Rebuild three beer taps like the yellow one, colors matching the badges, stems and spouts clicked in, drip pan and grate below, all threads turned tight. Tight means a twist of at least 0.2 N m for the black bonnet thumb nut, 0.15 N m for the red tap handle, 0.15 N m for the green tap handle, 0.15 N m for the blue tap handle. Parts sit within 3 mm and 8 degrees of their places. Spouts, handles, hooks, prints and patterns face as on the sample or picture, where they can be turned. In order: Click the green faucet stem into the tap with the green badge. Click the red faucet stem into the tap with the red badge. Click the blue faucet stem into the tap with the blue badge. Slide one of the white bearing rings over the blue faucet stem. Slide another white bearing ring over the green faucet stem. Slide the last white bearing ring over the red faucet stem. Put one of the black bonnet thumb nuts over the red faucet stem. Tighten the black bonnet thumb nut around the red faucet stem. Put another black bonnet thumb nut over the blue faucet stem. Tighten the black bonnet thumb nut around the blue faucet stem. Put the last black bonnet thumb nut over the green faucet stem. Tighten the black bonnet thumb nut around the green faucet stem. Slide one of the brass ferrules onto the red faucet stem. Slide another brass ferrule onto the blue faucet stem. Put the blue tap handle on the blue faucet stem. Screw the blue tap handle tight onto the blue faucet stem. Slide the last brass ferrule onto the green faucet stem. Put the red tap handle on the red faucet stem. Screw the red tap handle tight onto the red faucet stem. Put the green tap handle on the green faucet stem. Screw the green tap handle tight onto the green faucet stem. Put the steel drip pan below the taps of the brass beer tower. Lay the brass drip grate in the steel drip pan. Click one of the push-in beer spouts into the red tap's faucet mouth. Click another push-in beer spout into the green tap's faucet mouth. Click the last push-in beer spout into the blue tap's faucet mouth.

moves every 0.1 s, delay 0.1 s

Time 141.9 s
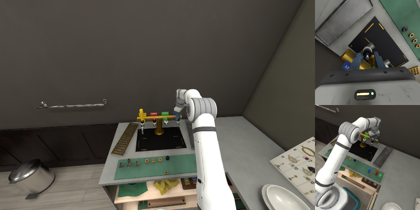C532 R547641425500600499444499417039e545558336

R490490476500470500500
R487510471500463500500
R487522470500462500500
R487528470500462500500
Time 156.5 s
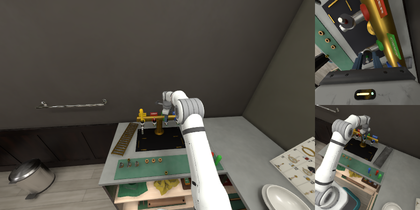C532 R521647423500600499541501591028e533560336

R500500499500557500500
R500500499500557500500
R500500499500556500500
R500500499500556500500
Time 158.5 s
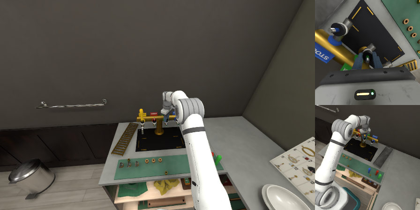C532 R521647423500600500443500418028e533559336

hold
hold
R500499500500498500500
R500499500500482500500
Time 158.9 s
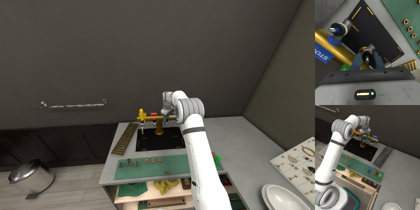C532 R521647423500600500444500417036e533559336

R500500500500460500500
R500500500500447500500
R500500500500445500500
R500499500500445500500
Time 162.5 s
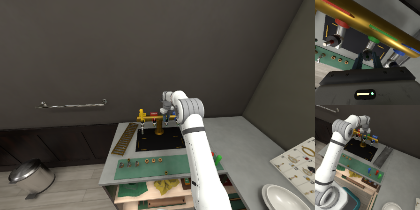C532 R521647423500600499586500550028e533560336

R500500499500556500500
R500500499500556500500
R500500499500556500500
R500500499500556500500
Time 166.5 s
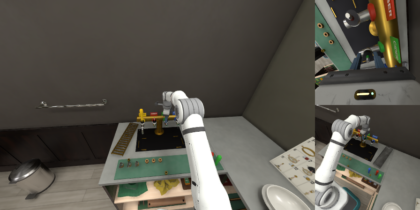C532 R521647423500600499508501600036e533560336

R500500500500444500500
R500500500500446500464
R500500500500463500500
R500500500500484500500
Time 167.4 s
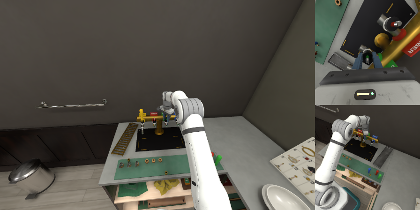C532 R521647423500600499430501571028e533560336

R500499499500540500500
R500499499500552500500
R500499499500556500500
R500499499500556500500
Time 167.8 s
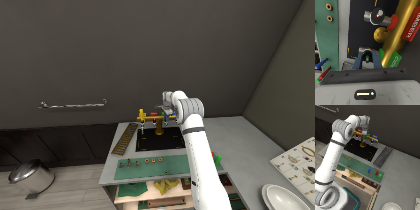C532 R521647423500600499471501596028e533560336

R500499499500556500500
R500499499500556500500
R500499499500556500500
R500499499500556500500
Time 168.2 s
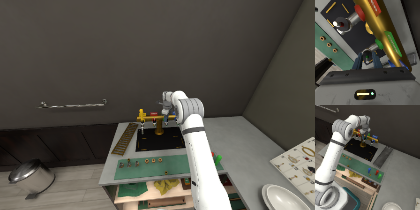C532 R521647423500600499559501580028e533560336

R500499499500555500500
R500499499500555500500
R500499499500556500500
R500499498500556500500
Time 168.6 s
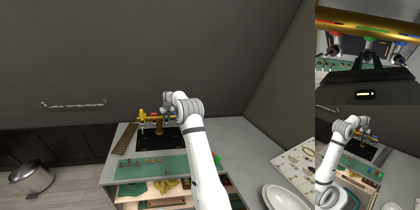C532 R521647423500600499598500522028e533560336

R500499498500556500500
R500499498500556500500
R500499498500556500500
R500499499500556500500
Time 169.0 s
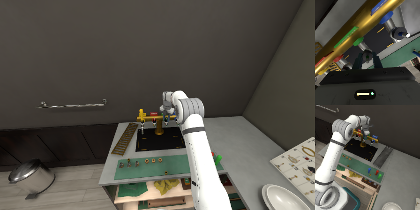C532 R521647423500600500576500435028e533560336

R500499499500555500500
R500499499500555500500
R499499499500556500500
R499499499500556500500
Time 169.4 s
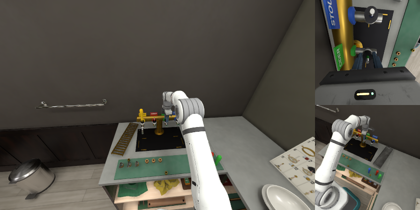C532 R522647423500600500505500400028e533560336

R499499499500554500500
R499499499500537500500
R499499499500516500500
hold
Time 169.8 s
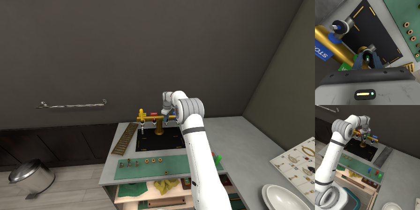C532 R521647423500600500446500416028e533560336

hold
R500499499500499500510
R500499499500499500508
hold
hold
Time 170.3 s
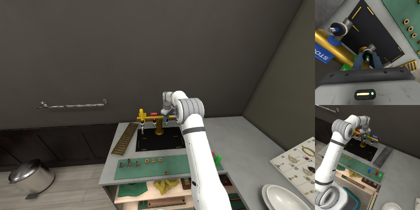C532 R522647423500600500444500417032e533560336

R500500500500499500500
R500500500500482500500
R500500500500460500500
R500500500500447500500
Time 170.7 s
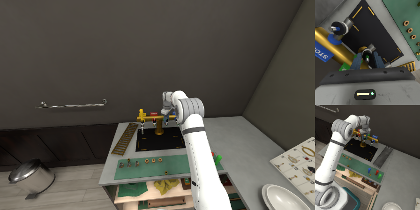C532 R521647423500600500452500412036e533559336

R500500500500444500500
R500500500500444500500
R500499500500445500500
R500499500500445500500
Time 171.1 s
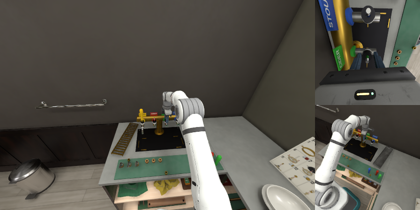C532 R521647423500600500530500404036e533560336

R500500499500444500500
R500500499500444500500
R500500500500444500500
R500499500500445500500
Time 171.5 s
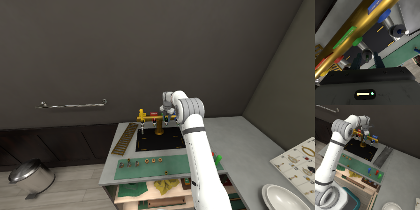C532 R521647423500600500590500456036e533559336

R500500500500445500500
R500500500500444500500
R500500500500444499500
R500500500500444499500
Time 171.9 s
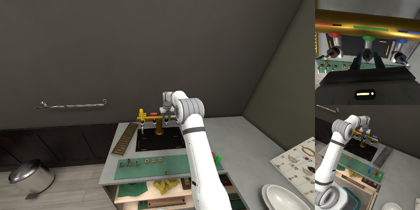C532 R521647423500600499589501545036e533560336

R500499499500444500500
R500499499500445500500
R500499500500445500500
R500500500500444500500
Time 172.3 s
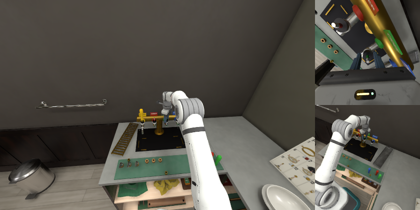C532 R521647423500600499537501593036e533560336

R500500500500444500500
R500500500500445500500
R500500500500446500463
R500500500500463500500
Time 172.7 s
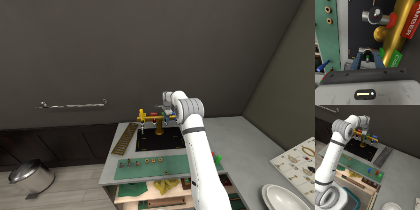C532 R521647423500600499449501586036e533560336

R500499499500484500500
R500499499
hold
hold
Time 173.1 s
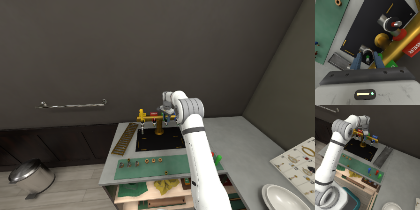C532 R521647423500600499430501571036e533560336

hold
hold
hold
hold
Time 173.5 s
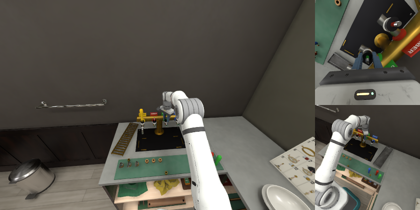C532 R521647423500600499430501571028e533560336

R500500500500523500500
R500500500500546500500
R501500499500555500500
R501500499500555500500
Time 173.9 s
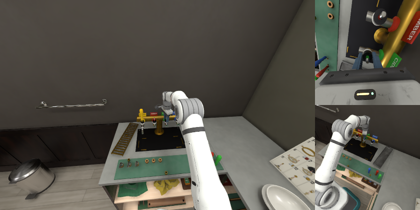C532 R521647423500600499466501594028e533560336

R501500499500556500500
R501500499500556500500
R501500499500556500500
R501500499500556500500
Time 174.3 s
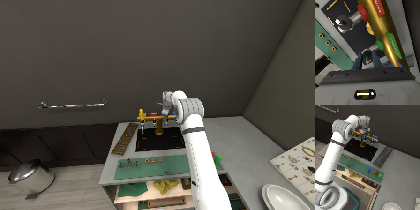C532 R521647423500600499545501589028e533560336

R501500498500556500500
R501500498500556500500
R500500498500556500500
R500500498500556500500
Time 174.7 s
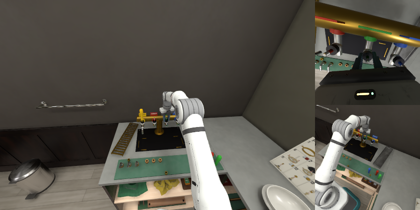C532 R521647423500600499599500517028e533560336

R500500498500555500500
R500500498500555500500
R500500498500556500500
R500500498500556500500
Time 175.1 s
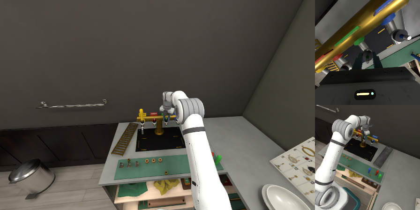C532 R521648423500600500586500448028e533560336

R499500498500556500500
R499500498500556500500
R499500498499556500500
R499500499499554500500
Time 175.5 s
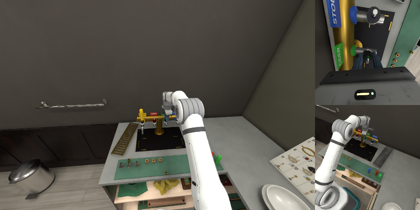C532 R521648423500600500520500402028e533560336

R499500499500544500500
R499500499500533500500
R499500499500528500500
R499500499500527501500
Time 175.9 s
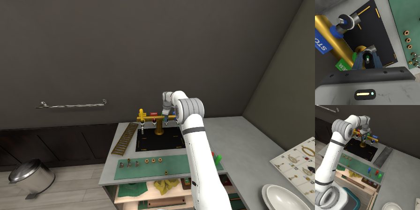C532 R521648423500600500462500407028e533560336

R499500499500518501500
R500500499499509500500
hold
hold
